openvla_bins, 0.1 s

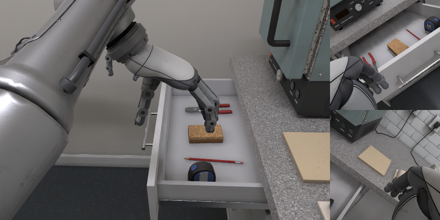R 16 13 493, 3 81 58, 100 1 -7, 104, tips 9 -10 133, 25 112 135, 7 113 135, -11 113 131. L -144 -123 945, -8 87 48, -99 -13 8, 72, tips 11 -7 134, 25 -95 136, 6 -95 135, -11 -95 131. Camera 754, -3 -81 -58

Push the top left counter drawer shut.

128 128 128 128 128 128 255 128 128 128 128 128 128 128 128 128 128 128 128 128 147 126 119 126 136 133 128 125 128 128 131 128 128 131 128 128 132 128
